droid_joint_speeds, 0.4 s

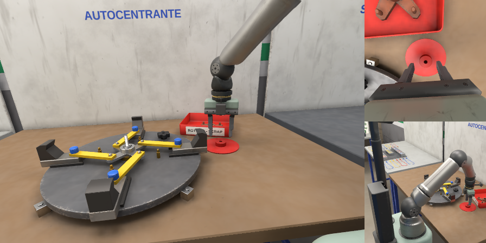R joints 6 47 30 94 -30 47 -124, 582 148 52, 0 1 -100, -33 -94 -1, 58. Torso joints 554. Camera -4 332 287, 95 -8 -30, -9 -99 -5

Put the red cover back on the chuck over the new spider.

[-0.01, 0.03, -0.02, 0.00, -0.01, -0.03, 0.01, 0.47, 0.000]
